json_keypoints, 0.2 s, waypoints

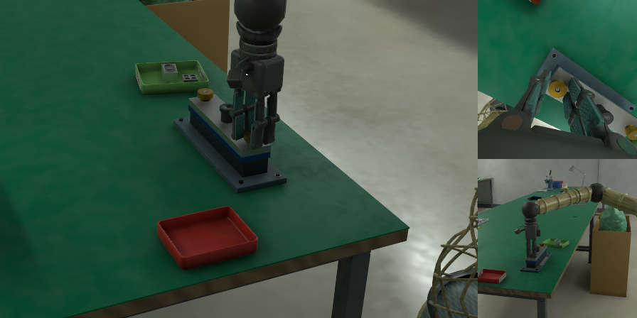R 765 91 92, 0 0 -100, 51 -86 0, 34. Base. Camera 1086 1313 716, -21 -86 -47, -98 21 4
{"arm": {"points": [765.0, 91.3, 212.4, 751.0, 114.4, 92.3, 778.7, 67.6, 92.4]}, "base": [0.0, 0.0, 0.000]}

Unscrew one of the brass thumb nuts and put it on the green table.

{"arm": {"points": [764.2, 90.9, 213.4, 750.6, 118.9, 93.4, 778.0, 62.8, 93.4]}}
